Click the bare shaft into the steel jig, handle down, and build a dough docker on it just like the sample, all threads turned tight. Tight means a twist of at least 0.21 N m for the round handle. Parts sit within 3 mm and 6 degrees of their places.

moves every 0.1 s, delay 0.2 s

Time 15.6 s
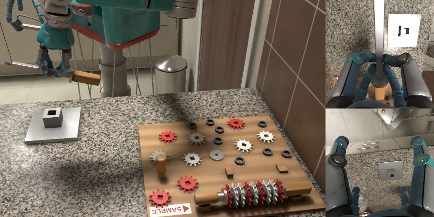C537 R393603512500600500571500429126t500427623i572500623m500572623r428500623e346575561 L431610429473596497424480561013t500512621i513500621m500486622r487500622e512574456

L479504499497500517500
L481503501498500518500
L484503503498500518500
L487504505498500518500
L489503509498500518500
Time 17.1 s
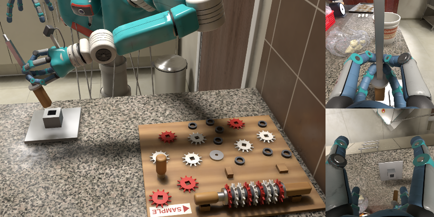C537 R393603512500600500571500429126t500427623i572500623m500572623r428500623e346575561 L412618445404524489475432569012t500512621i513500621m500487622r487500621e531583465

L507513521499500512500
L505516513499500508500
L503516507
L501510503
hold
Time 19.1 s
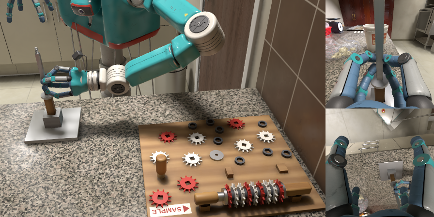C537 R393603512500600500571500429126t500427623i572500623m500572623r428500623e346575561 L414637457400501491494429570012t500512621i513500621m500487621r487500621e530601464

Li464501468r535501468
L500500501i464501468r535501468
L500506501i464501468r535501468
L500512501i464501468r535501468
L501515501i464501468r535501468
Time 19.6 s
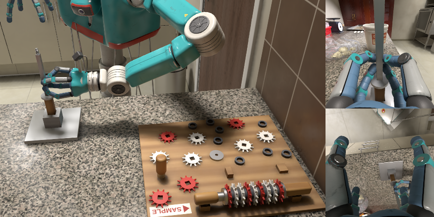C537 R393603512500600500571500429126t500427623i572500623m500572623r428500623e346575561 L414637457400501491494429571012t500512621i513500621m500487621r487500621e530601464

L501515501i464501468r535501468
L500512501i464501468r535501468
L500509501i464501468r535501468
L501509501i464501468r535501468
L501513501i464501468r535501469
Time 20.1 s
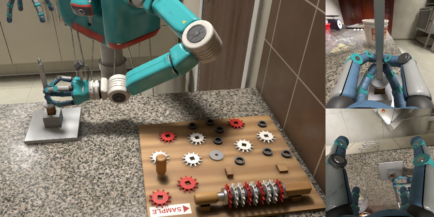C537 R393603512500600500571500429126t500427623i572500623m500572623r428500623e346575561 L414645457400500491494429571012t500512621i513500621m500487621r487500621e529607464

L501513500i464501468r534501469
L502513500
hold
L502511500
L502507500
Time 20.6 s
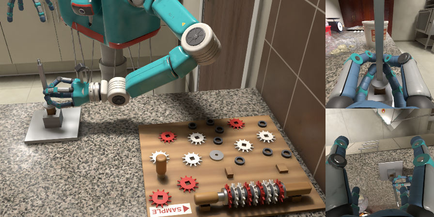C537 R393603513500600500571500429126t500427623i572500623m500572623r428500623e346575561 L414646457400498491496430571012t500512621i514500622m500487621r488500621e528609464

L502502500
L501497500
L501493500t500474480i464500467r535500468
L501493501
L501493501
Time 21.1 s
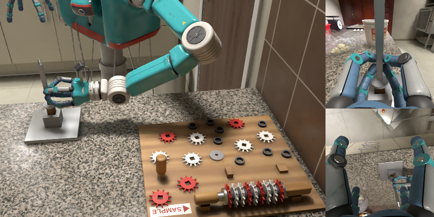C537 R393603513500600500571500429126t500427623i572500623m500572623r428500623e346575561 L414645457400500491494430571012t500512621i513500621m500487621r487500621e529607464

hold
hold
L501496500500500501500t500486492i479500487m500521487r521500487
L501498500t500501500i499500500m500501500r501500500
Lt500501500i501500500m500499500r499500500
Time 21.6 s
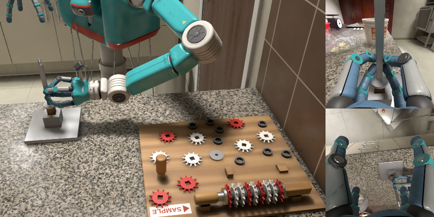C537 R392603512500600500571500429126t500427623i572500623m500572623r428500623e346575561 L414645457400501491493429570012t500512621i513500621m500487621r487500621e529607464

Lt500502500i502500500m500498500r498500500
Lt500503499i503500499m500498499r498500499
Lt500508500i508500500m500492500r492500500
Lt500511501i511500501m500489501r489500501
Lt500510501r488500501
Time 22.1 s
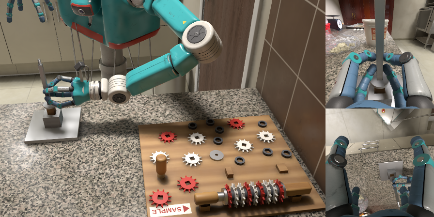C537 R393603513500600500571500429126t500427623i572500623m500572623r428500623e346575561 L414645457400500491494429570021t500517622i517500622m500483622r483500622e529607464

Lt500505501i505500501m500495501r494500501
L508497502
L518494503t500502500i503500500m500497500r498500500
L526486503t500508500i509500500m500491500r492500500
L530476503m500492500
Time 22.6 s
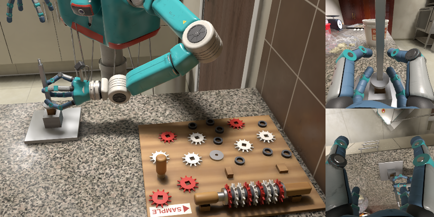C537 R393603512500600500571500429126t500427623i572500623m500572623r428500623e346575561 L415644457400501491494429570040t500527623i526500623m500473623r473500623e530606464

L522464502
L510455501
L502452500
L500452500
L500452501
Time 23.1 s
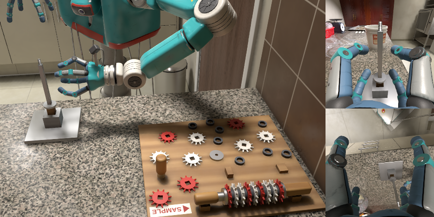C537 R393603513500600500571500429126t500427623i572500623m500572623r428500623e346575561 L427627458400501491493429570056t500535623i535500623m500465623r465500623e538581470

L500453501
L501460500
L501470500
L500482500
L500492500
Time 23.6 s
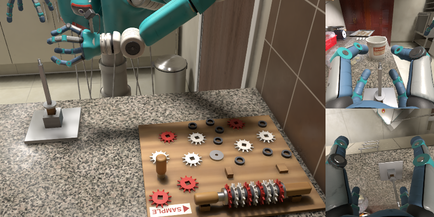C537 R393603513500600500571500429126t500427623i572500623m500572623r428500623e346575561 L427605458400501491493429570056t500535623i535500623m500465623r465500623e538565476

hold
L501499501
hold
L501501500500500499500
L502506495502499497500
L504514489504496493500
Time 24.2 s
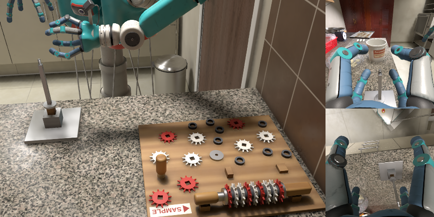C537 R393603513500600500571500429126t500427623i572500623m500572623r428500623e346575561 L427601458400501491493429570056t500535623i535500623m500465623r465500623e539561479

L508523484506494488500
L513531478508492484500e503502501
L519539474510489480500e504504501
L527546472513487478500e503503501
L536550472515485476500e503501502
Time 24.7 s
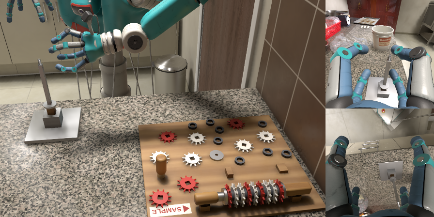C537 R393603513500600500571500429126t500427623i572500623m500572623r428500623e346575561 L430611451403519484475426562056t500535623i535500623m500465623r465500623e539562479

L544551474517483473500e503501501
L553551478518482472500e502501502
L560548483519481473500e502501501
L564543489519481473500e502501501
L565536497519481474500e501502501
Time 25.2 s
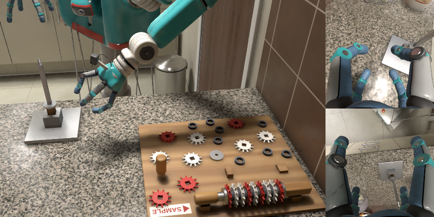C537 R393603513500600500571500429126t500427623i572500623m500572623r428500623e346575561 L452640436430566472428435526057t500535623i535500623m500465623r465500623e540563479

L563529503518481475500e502502501
L558522507517482478500e502502501
L552516510515484481500e501502500
L544510511513487483500e501502500
L534505510510490486500e501502500
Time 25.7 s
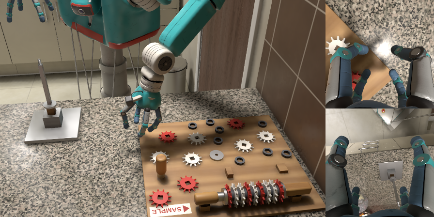C537 R393603513500600500571500429126t500427623i572500623m500572623r428500623e346575561 L487660435477596484406474478057t500535623i535500623m500465623r465500623e542564480

L524503509508493490500
L514501505504496495500
L506500502501498498500
hold
hold
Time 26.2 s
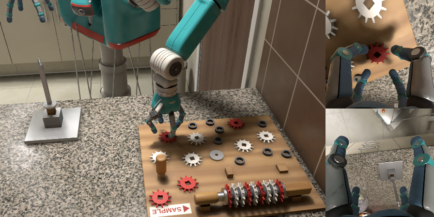C537 R393603512500600500571500429126t500427623i572500623m500572623r428500623e346575561 L504664440499600500408499460057t500535623i535500623m500465623r465500623e542564480

hold
hold
hold
L499499501
hold
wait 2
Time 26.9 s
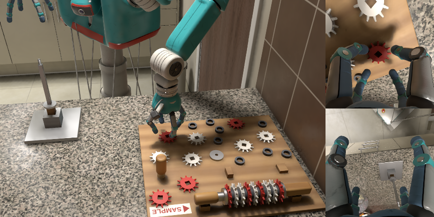C537 R393603513500600500571500429126t500427623i572500623m500572623r428500623e346575561 L504664440500600500409500459057t500535623i535500623m500465623r465500623e542564480

L502505500501500500500
L504512500
L503513500
L502510500
L502509501
L501508501
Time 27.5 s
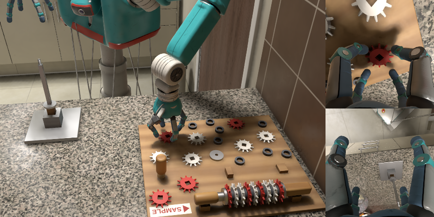C537 R393603512500600500571500429126t500427623i572500623m500572623r428500623e346575561 L505668440500600501409500459057t500535623i535500623m500465623r465500623e541566478

hold
hold
L500500501
Lt500497500i496500500m500504500r504500500
Lt500489500i489500500m500512500r512500500
Lt500489500
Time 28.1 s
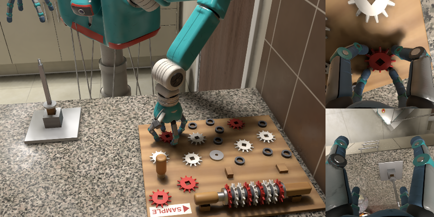C537 R393603513500600500571500429126t500427623i572500623m500572623r428500623e346575561 L505672440500600500409500459056t500535623i535500623m500465623r465500623e541568477

Lt500489500i488500500m500512500r512500500
Lt500498499i496500499m500505499r504500499
Lt500492497i489500496m500512495r511500495
Lt500487494i482500492m500519491r518500491
Lt500486494i481500492m500520491r519500491
Lr518500492
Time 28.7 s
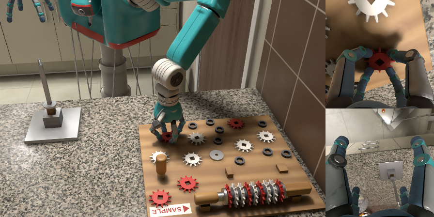C537 R393603513500600500571500429126t500427623i572500623m500572623r428500623e346575561 L505672440500600500409500459036t500525623i525500622m500475623r476500622e541568477

Li483500493
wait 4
L500487500
L498473500
L489463499500501500500
L478459498500502500500
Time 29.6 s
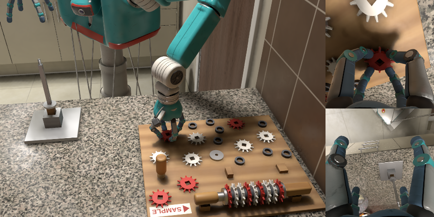C537 R393603512500600500571500429126t500427623i572500623m500572623r428500623e346575561 L505668440500600501409500459035t500524622i524500622m500476623r476500622e541567478

L466462497500503500500
L458467497500504500500
L454471499500505500500
L454471500500505500500
L455471501500505500500
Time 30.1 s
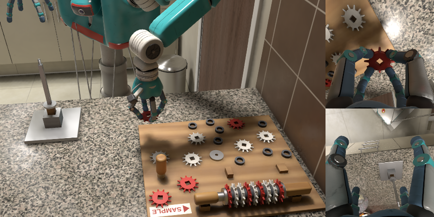C537 R393603512500600500571500429126t500427623i572500623m500572623r428500623e346575561 L488649439500600500407500464035t500524622i524500622m500476623r476500622e541564479

L454471503500504500500
L454472505500504500500
L455472506500505500500e471508477
L455472507500505500500e466507477
L454471509500504500500e464507478
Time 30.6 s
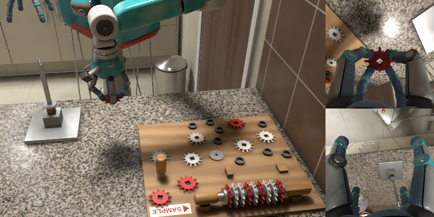C537 R393603512500600500571500429126t500427623i572500623m500572623r428500623e346575561 L463634441501600500404501473035t500524622i524500622m500476623r476500622e531571467

L455472511500504500500e461506480
L455472512500505500500e459502483
L456472514500505500500
L456472516500504500500
L457472517500504500500i483501493r517501494
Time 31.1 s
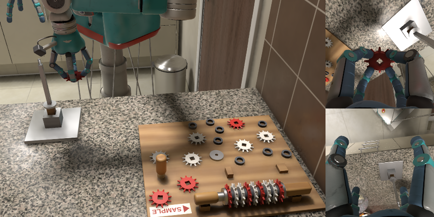C537 R393603512500600500571500429126t500427623i572500623m500572623r428500623e346575561 L435617447501600501402501482035t500524622i524500622m500476623r476500622e506574455

L458473518500505500500
L463479517500504500500
L470489514500503500500
L482502509i483501493r517501493
L492512505500501501500
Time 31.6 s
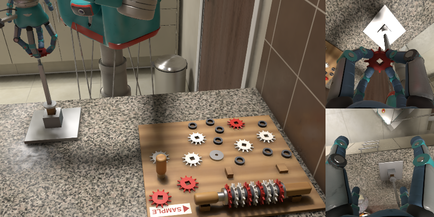C537 R392603513500600500571500429126t500427623i572500623m500572623r428500623e346575561 L414606455502600501401502490035t500524622i524500622m500476623r476500623e483571453

L499510502
hold
hold
Li483501493r517501493
Li483501492r517501492
hold
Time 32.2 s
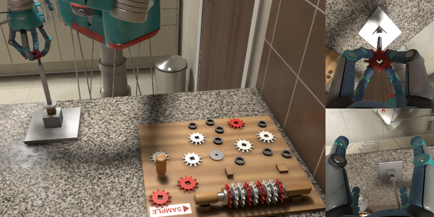C537 R393603512500600500571500429126t500427623i572500623m500572623r428500623e346575561 L412610456501600501400501491035t500524622i524500622m500476623r476500623e481573452

hold
Li483501493r517501493
Li483501493r517501493
Li483501493r517501493
Li483501493r517501493
Li483501493r517501493
L502501502500499500500i483501493r517501493
L505505505500498499500i483501493r517501493
L506508506500498499500i483501493r517501493
L504509504500498500500i483501493r517502493
L503509502i483502493r517502493
L502508502i483502493r517502493
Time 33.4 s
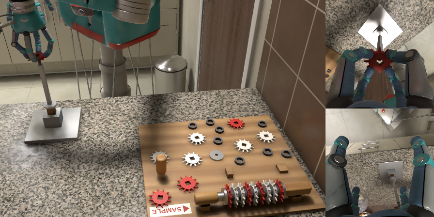C537 R393603512500600500571500429126t500427623i572500623m500572623r428500623e346575561 L413612457502600501401502489035t500524622i524500622m500476623r476500623e483574452

L501506501i483502493r517502493
L500504501i483502493r517502493
L500503501i483502493r517502493
L501502501i483502493r517502493
L501501501i483502493r517502493
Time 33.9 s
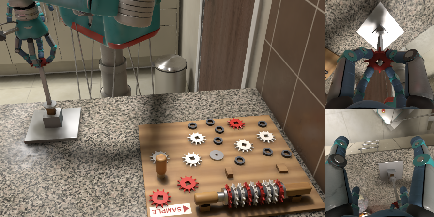C537 R393603512500600500571500429126t500427623i572500623m500572623r428500623e346575561 L414617458502600501401502487035t500524622i524500622m500476623r476500623e484576452

Li483502493m500518492r517502493
Li483502493r517502492
Li483502492r517502492
Li483502493r517502493
L501505501i483502493r517502493
L501515501i483502493r517502493
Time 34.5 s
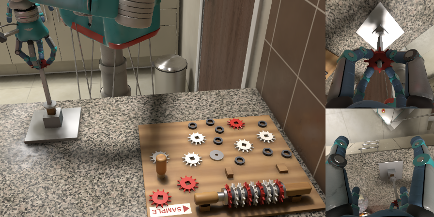C537 R393603512500600500571500429126t500427623i572500623m500572623r428500623e346575561 L414618458502600501401502487035t500524622i524500622m500476623r476500622e484576452

L501522501i483502493r517502493
L501526501i483502493r517502493
L501523501t500494498i491501497m500509497r509501497
L501517501t500501500i499500500m500501500r501500500
L501510501t500502500i501500500m500499500r499500500
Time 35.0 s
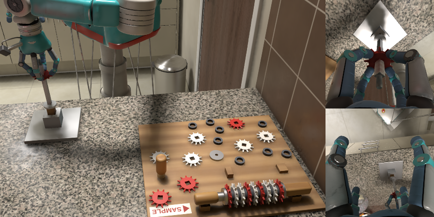C537 R393603512500600500571500429126t500427623i572500623m500572623r428500623e346575561 L414629458502600501401502487035t500524622i524500622m500476623r476500623e484581451

Lt500503500i503500500m500497500r497500500
Lt500503500i504500500m500496500r497500500
Lt500504500i505500500m500495500r495500500
Lr495500500
Lt500503500m500497500
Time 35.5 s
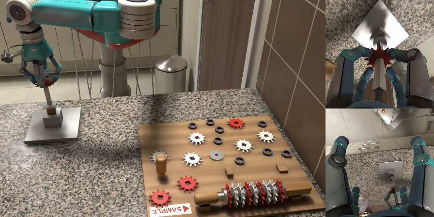C537 R393603512500600500571500429126t500427623i572500623m500572623r428500623e346575561 L414633458502600501401502487044t500529623i529500623m500472623r472500623e484583451

hold
hold
L501485501
L501470501e499483502
L500457500
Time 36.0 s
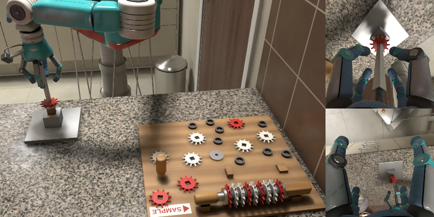C537 R393603512500600500571500429126t500427623i572500623m500572623r428500623e346575561 L414632458502600501401502487049t500532623i531500623m500469623r469500623e484583451

L502450500500499500500t500497500i497500500m500504500r504500500
L511453496500497500500t500496500i496500500m500505500r505500500
L523465491500496500500m500505500
L536489485500493500500t500496500i496500500m500505500r505500500
L545510482500491500500t500496500i496500500m500503500
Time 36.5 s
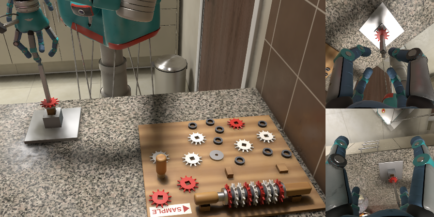C537 R392603513500600500571500429126t500427623i572500623m500572623r428500623e346575561 L417609456501600501401502485043t500529623i529500623m500472623r472500623e485573452

L549520483500491500500t500497499i495500499m500505498r505500498
L550521485499491500500t500498500i498500500m500501500r501500500
L550520487499491500500t500497499i495500498m500507498r506500498
L550520489500491500500t500500501i500500501m500499501r499500501
L550521492500491500500t500497499i494500498m500506498r506500498
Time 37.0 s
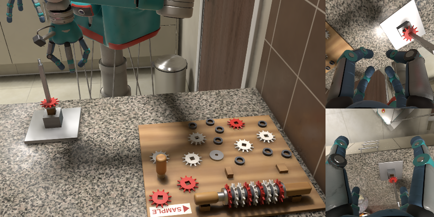C537 R393603512500600500571500429126t500427623i572500623m500572623r428500623e346575561 L442616448501600500405501469034t500524622i524500622m500477622r477500622e509573456

L551521494500491500500t500501501i502500501m500497501r497500501
L551521496500491500500i502500501m500497501
L551521498500490500500
L551521500500490500500
L551520502500491500500
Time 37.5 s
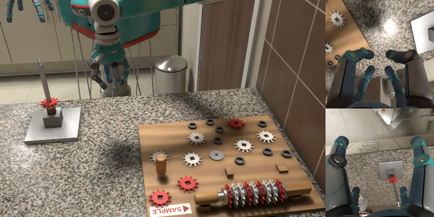C537 R393603513500600500571500429126t500427623i572500623m500572623r428500623e346575561 L472630444501600501413501451034t500524623i523500623m500477623r477500623e536567474

L551521505500491500500
L551522507500490500500
L550522509500490500500e513488527
L550522511500490500500
L548522513499490500500
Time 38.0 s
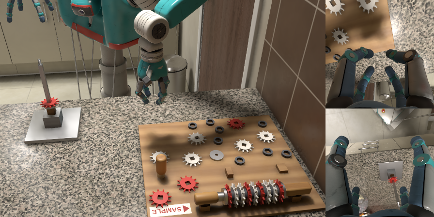C537 R393603513500600500571500429126t500427623i572500623m500572623r428500623e346575561 L497641446500600501422501437034t500524623i524500623m500476623r476500623e545559488

L547523515499490500500
L540525514500492500500
L532527512500493500500
L520527507
L509524504500498499500
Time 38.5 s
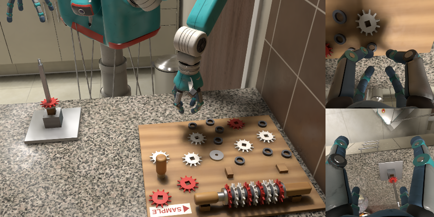C537 R393603513500600500571500429126t500427623i572500623m500572623r428500623e346575561 L523657453500600500436500424035t500524623i524500623m500476623r476500623e548553498

L503515502
L501504501500500500500
hold
hold
hold
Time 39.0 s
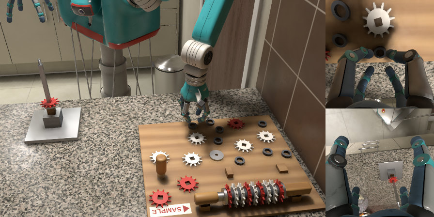C537 R393603513500600500571500429126t500427623i572500623m500572623r428500623e346575561 L525664454500600500437500423035t500524623i524500623m500476623r476500623e547555495

hold
L499499500
L499499499
Le502503501
hold
hold
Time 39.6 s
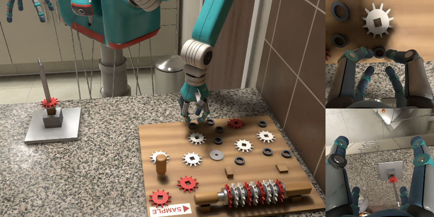C537 R393603513500600500571500429126t500427623i572500623m500572623r428500623e346575561 L525664454500600500437500423035t500524623i524500623m500476623r476500623e547555494

hold
L501506501
L501513502
L501514501
L501511501
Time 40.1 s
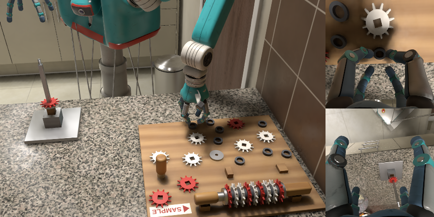C537 R393603513500600500571500429126t500427623i572500623m500572623r428500623e346575561 L525667454500600500437500423035t500524623i524500623m500476623r476500623e547557493

L500510501
L500508501
L501504500
L501500500
hold
